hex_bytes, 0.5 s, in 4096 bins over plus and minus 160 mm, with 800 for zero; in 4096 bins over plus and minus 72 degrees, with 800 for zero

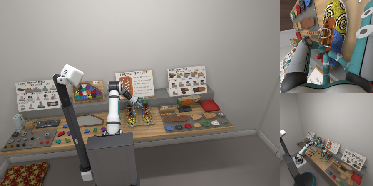R -34 1069 1464, 70 71 -8, -33 41 85, 13, tips 0 -14 132, 113 -37 129, 8 11 132, -9 12 133, -113 -37 129. Base. Camera 1203, -3 53 85, 100 5 0

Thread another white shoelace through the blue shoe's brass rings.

8628298B48068F581FEB5800800800800800800800800800800800800800800800800800800
